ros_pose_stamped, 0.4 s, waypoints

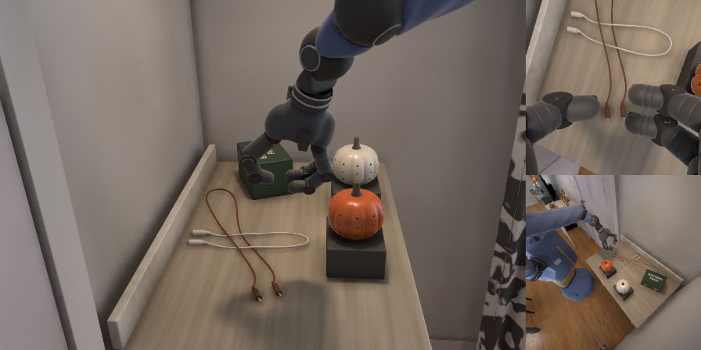R 664 174 203, 40 9 -91, -32 -92 -24, 24, tips 0 -24 158, 15 23 160, -15 23 160. Base. Camera -25 560 586, 81 -42 -42, -47 -88 -4
pose: {position: {x: 0.6641, y: 0.1736, z: 0.2028}, orientation: {x: -0.960, y: 0.185, z: -0.193, w: 0.085}}
gripper: {position: 0.0239}
thumb: {thumb_x: 0.0000, thumb_y: -0.0238, thumb_z: 0.1583}
index: {index_x: 0.0152, index_y: 0.0226, index_z: 0.1596}
middle: {middle_x: -0.0152, middle_y: 0.0226, middle_z: 0.1596}
base: {forward: 0.0000, left: 0.0000, turn_left: 0.000}

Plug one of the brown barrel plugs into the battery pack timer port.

pose: {position: {x: 0.6505, y: 0.2349, z: 0.0684}, orientation: {x: -0.996, y: 0.087, z: 0.014, w: 0.011}}
gripper: {position: 0.0243}
thumb: {thumb_x: 0.0000, thumb_y: -0.0240, thumb_z: 0.1584}
index: {index_x: 0.0152, index_y: 0.0228, index_z: 0.1597}
middle: {middle_x: -0.0152, middle_y: 0.0228, middle_z: 0.1597}
base: {forward: 0.0000, left: -0.0001, turn_left: -0.001}
